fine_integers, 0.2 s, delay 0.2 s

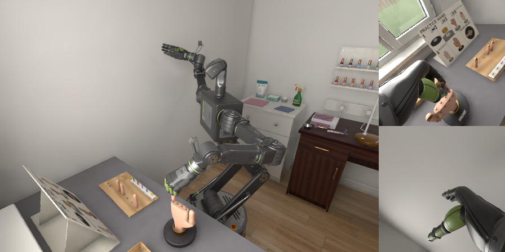R 273 -278 673, 88 39 27, 37 -92 14, 96, tips 15 -12 123, 21 106 124, 4 106 125, -13 107 122, -28 104 102. L 419 523 215, 9 -25 -97, -99 -15 -5, 2, tips 16 -34 124, 17 -58 125, 7 -45 63, -10 -43 56, -22 -42 51. Base. Camera 535 1161 789, -25 -87 -42, -96 27 1
27285,-27832,67269,-17081,-4906,-23181,9600,1495,-1204,12306,2111,10565,12424,395,10633,12532,-1254,10669,12163,-2815,10436,10223,41919,52285,21550,22581,-19635,3450,234,1610,-3413,12393,1667,-5776,12541,653,-4517,6306,-987,-4307,5584,-2179,-4198,5088,0,0,0

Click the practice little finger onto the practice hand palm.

27299,-27815,67269,-17097,-4891,-23161,9600,1492,-1200,12307,2112,10562,12425,393,10631,12533,-1256,10666,12164,-2815,10434,10224,41902,52091,20476,22472,-19688,3384,0,1905,-5102,11796,1810,-4229,11931,651,-4522,6303,-999,-4333,5567,-2144,-4197,5086,-5,12,0
